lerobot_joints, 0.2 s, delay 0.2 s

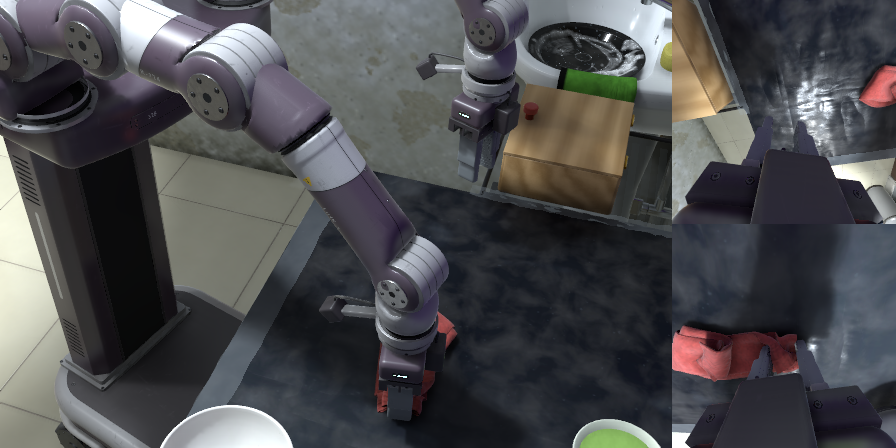R joints -2 73 8 54 4 46 -26, 588 -157 14, -1 6 -100, 41 -91 -6, 35. L joints -3 37 23 82 0 38 -4, 509 168 133, 1 0 -100, -12 -99 0, 32. Torso joints 701. Base. Camera 884 -740 867, -42 62 -66, 83 56 0
{"right_j1.pos": -2.0, "right_j2.pos": 73.2, "right_j3.pos": 8.1, "right_j4.pos": 53.7, "right_j5.pos": 4.5, "right_j6.pos": 45.7, "right_j7.pos": -25.6, "right_grip.pos": 38, "left_j1.pos": -2.7, "left_j2.pos": 36.7, "left_j3.pos": 22.9, "left_j4.pos": 81.8, "left_j5.pos": 0.0, "left_j6.pos": 37.9, "left_j7.pos": -4.4, "left_grip.pos": 34, "t1.pos": 700.6, "forward.pos": 0.0, "left.pos": 0.0, "turn_left.pos": 0.0}

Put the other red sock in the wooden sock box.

{"right_j1.pos": -2.9, "right_j2.pos": 72.3, "right_j3.pos": 9.0, "right_j4.pos": 55.1, "right_j5.pos": 4.9, "right_j6.pos": 44.1, "right_j7.pos": -25.0, "right_grip.pos": 16, "left_j1.pos": -2.7, "left_j2.pos": 36.6, "left_j3.pos": 22.9, "left_j4.pos": 81.8, "left_j5.pos": 0.0, "left_j6.pos": 38.0, "left_j7.pos": -4.4, "left_grip.pos": 34, "t1.pos": 700.2, "forward.pos": -0.2, "left.pos": -0.2, "turn_left.pos": 0.0}
